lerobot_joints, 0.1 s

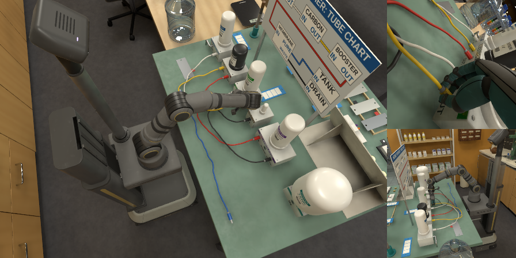R joints -3 29 -7 85 45 68 -113, 527 92 45, 14 0 -99, 0 100 0, 8, tips 14 30 104, 25 49 105, 7 51 105. Torso joints 391. Base. Camera 124 -400 1043, 14 39 -91, 94 -34 0
{"j1.pos": -3.4, "j2.pos": 29.0, "j3.pos": -7.0, "j4.pos": 84.6, "j5.pos": 44.7, "j6.pos": 68.1, "j7.pos": -113.2, "grip.pos": 9, "thumb_x.pos": 14.2, "thumb_y.pos": 29.5, "thumb_z.pos": 103.8, "index_x.pos": 24.6, "index_y.pos": 48.7, "index_z.pos": 104.7, "middle_x.pos": 7.0, "middle_y.pos": 50.8, "middle_z.pos": 105.0, "t1.pos": 390.6, "forward.pos": 0.0, "left.pos": 0.0, "turn_left.pos": 0.0}

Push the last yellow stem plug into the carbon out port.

{"j1.pos": -2.9, "j2.pos": 30.6, "j3.pos": -7.1, "j4.pos": 82.1, "j5.pos": 44.6, "j6.pos": 68.7, "j7.pos": -112.9, "grip.pos": 0, "thumb_x.pos": 17.4, "thumb_y.pos": 61.8, "thumb_z.pos": 85.9, "index_x.pos": 16.6, "index_y.pos": 33.7, "index_z.pos": 97.7, "middle_x.pos": 4.0, "middle_y.pos": 33.3, "middle_z.pos": 95.8, "t1.pos": 390.6, "forward.pos": -0.1, "left.pos": 0.0, "turn_left.pos": 0.0}
